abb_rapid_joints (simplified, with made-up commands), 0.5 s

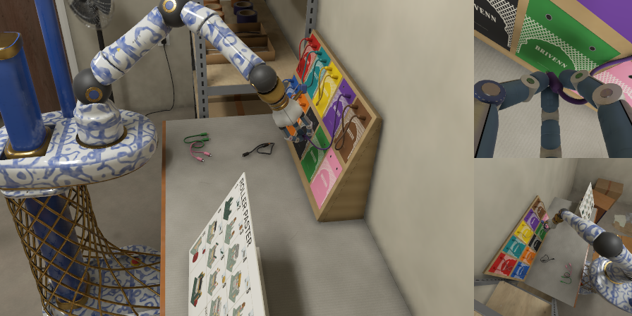R joints -12 47 -47 90 76 49 17, 676 -139 189, 52 13 -84, 10 -99 -8, 8, tips 0 -13 146, 12 8 150, -8 1 146. Torso joints 586. Base. Camera 326 -1332 963, 10 81 -57, 99 -13 -1
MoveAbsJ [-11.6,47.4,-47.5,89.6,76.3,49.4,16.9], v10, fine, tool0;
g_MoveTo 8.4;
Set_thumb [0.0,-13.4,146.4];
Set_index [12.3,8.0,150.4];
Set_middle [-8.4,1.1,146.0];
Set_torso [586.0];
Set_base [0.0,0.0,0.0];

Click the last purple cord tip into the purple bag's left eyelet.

MoveAbsJ [-12.2,43.7,-48.7,89.0,78.4,53.3,54.1], v150, fine, tool0;
g_MoveTo 0.0;
Set_thumb [0.0,-14.2,147.0];
Set_index [1.9,3.8,145.4];
Set_middle [0.0,2.9,143.2];
Set_base [-0.1,0.0,0.0];
